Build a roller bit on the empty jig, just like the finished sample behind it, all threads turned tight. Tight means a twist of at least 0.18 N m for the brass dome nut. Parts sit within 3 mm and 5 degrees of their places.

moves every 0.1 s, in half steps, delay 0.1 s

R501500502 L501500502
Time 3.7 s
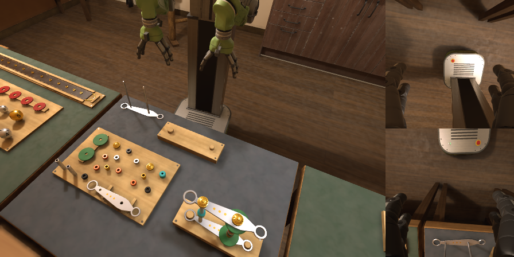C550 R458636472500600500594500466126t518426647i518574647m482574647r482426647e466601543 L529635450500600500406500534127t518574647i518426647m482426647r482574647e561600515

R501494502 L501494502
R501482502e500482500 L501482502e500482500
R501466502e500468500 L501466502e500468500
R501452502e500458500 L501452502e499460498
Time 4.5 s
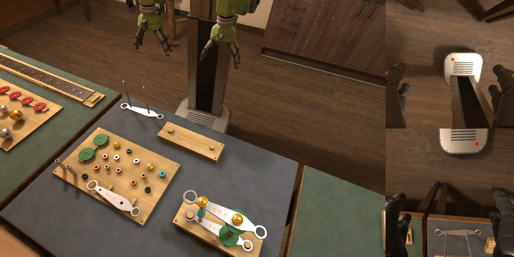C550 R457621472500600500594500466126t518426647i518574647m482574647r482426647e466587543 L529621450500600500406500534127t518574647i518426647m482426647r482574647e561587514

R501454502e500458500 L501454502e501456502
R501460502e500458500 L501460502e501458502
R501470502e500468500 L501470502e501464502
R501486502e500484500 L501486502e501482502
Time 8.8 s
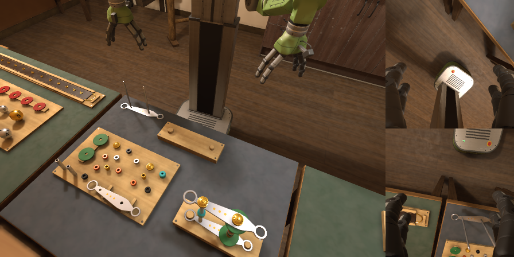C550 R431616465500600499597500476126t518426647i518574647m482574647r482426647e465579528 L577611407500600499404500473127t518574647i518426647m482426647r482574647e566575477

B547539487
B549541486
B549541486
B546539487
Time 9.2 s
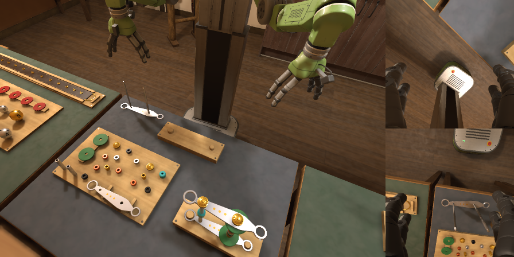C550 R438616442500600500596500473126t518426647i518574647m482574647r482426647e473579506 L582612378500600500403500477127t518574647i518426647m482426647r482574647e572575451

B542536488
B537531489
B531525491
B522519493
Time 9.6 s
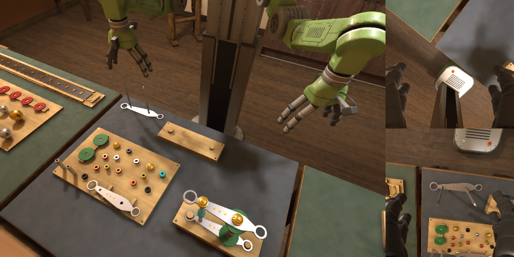C550 R442616422499600500595501469126t518426647i518574647m482574647r482426647e480579485 L584612352500600500402500481127t518574647i518426647m482426647r482574647e577575426

B512511496
hold
hold
hold
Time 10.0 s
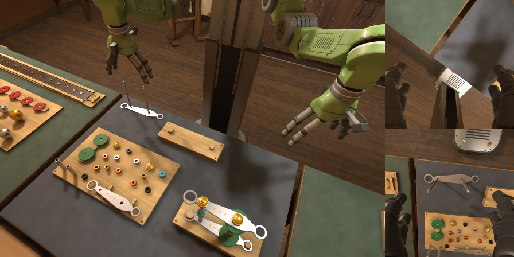C550 R444616415500600500595501468126t518426647i518574647m482574647r482426647e483579478 L584613343500600500402500482127t518574647i518426647m482426647r482574647e578575418

hold
hold
hold
hold
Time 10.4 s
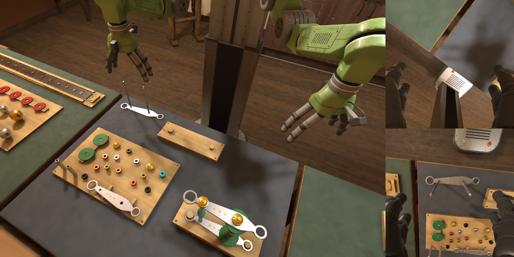C550 R443616417500600500595500468126t518426647i518574647m482574647r482426647e482579478 L584612346500600499402500482127t518574647i518426647m482426647r482574647e578575417

hold
hold
hold
R496514498500502500500t500504500i500496500m500496500r500504500
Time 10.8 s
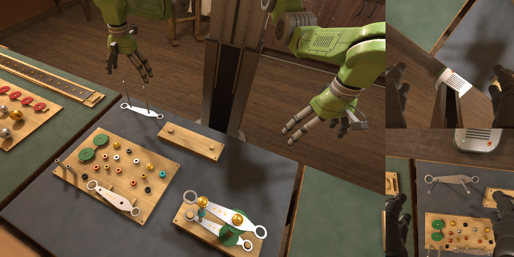C550 R443616416500600500595500468126t518426647i518574647m482574647r482426647e482579478 L584612344500600500402500482127t518574647i518426647m482426647r482574647e578575417

R493530490500504500500t500510500i500490500m500490500r500510500
R493548487500504500500t500512500i500488500m500488500r500512500
R493560487500504500500t500504501i500494502m500494502r500506502e498530497
R495560494t500515503i500476503m500476503r500524503
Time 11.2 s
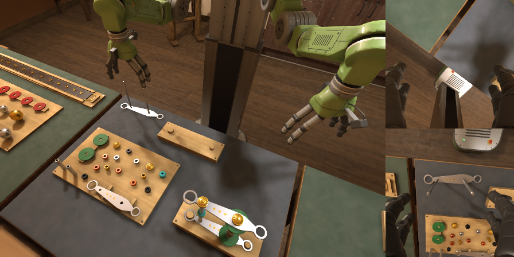C550 R442622414500600500594500466113t518435647i518564647m482564647r482436647e481584476 L584612345500600500402500482127t518574647i518426647m482426647r482574647e578575417

R500554503t500499499i500498499m500498499r500502499
R501540504t500499499i500502498m500502498r500498498
R501528504t500496498i500505498m500506498r500494498
Rt500500499i500504499m500505499r500495499
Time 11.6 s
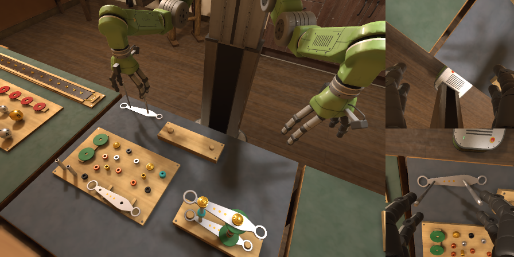C550 R442634413500600500594500465101t518439647i518557648m482556648r482444648e482589477 L584612345500600500402500482127t518574647i518426647m482426647r482574647e578575417

R501504502i500502499r500498499
hold
hold
hold
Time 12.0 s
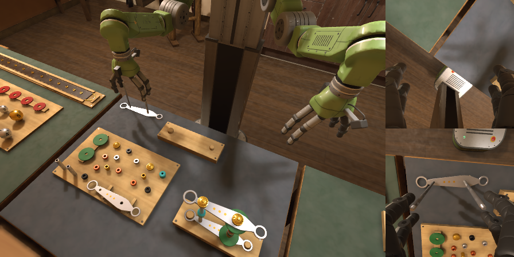C550 R442636413500600500594500465105t518439647i518561646m482560647r482440647e482590477 L584612345500600500402500482127t518574647i518426647m482426647r482574647e578575417

R500498503
hold
R500498503
R500498503
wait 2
R497500502499502498500
R494500499t500504500i500497500m500499499r500503500
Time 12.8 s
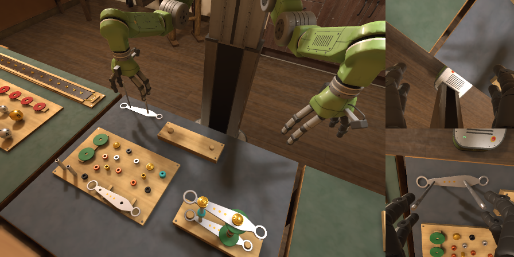C550 R442636413500600500594500465106t518439647i518561646m482560647r482439646e482590477 L584612345500600500402500482127t518574647i518426647m482426647r482574647e578575417

Rt500506500i500494500m500496499r500505500
Rm500496500r500505500
Ri500494500m500495500r500505500
Ri500494500m500494500r500506500
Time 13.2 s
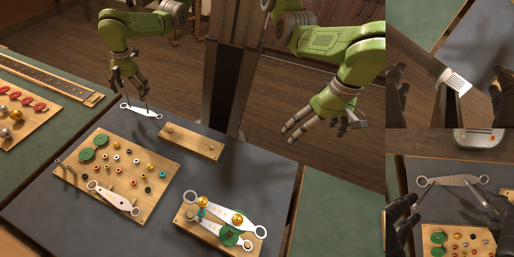C550 R441636413500600500593499464096t518445646i518556646m482557646r482444646e481590477 L584612345500600500402500482127t518574647i518426647m482426647r482574647e578575417

Rt500501500i500499500r500506500
Rt500502500m500495500r500506500
Rt500499500m500494500r500506500
Rt500498500r500506500
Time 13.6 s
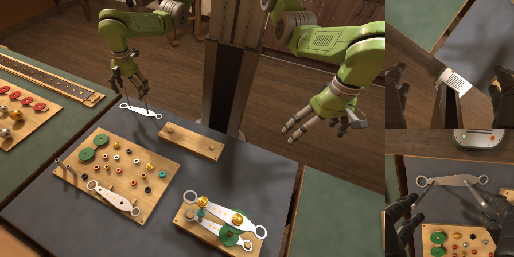C550 R441636413500600500593500464094t518446646i518555646m482552646r482450646e481590477 L584612345500600500402500482127t518574647i518426647m482426647r482574647e578575417

Rm500495500r500506500
Rm500495500r500505500
Rm500495500r500505500
Rm500495500r500505500
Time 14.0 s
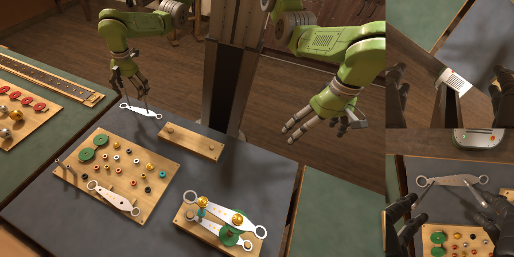C550 R441636413500600500593500464096t518444647i518555646m482546646r482456646e481590477 L584612345500600500402500482127t518574647i518426647m482426647r482574647e578575417

Rm500495500r500505500
Rm500495500r500505500
Rm500495500r500505500
Rm500495500r500505500
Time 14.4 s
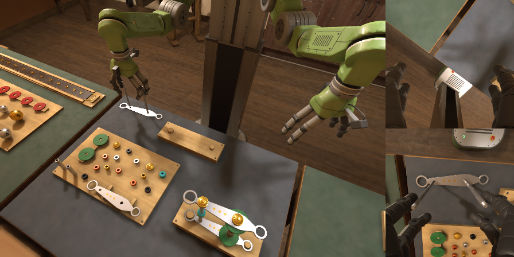C550 R441636413500600500593500464096t518443646i518555646m482540646r482462646e481590477 L584612345500600500402500482127t518574647i518426647m482426647r482574647e578575417

Rm500495500r500505500
Rm500495500r500505500
Rm500495500r500505500
Rm500495500r500505500
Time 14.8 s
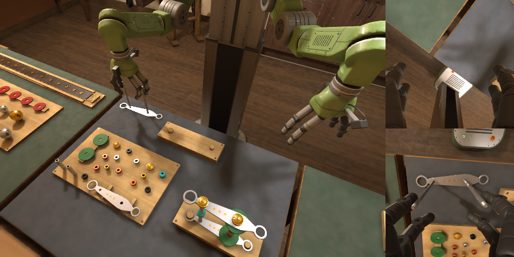C550 R441636413500600500593500464096t518443646i518555646m482534646r482468646e481590477 L584612345500600500402500482127t518574647i518426647m482426647r482574647e578575417

Rm500495500r500505500
Rm500495500r500505500
Rm500495500r500505500
Rm500495500r500505500
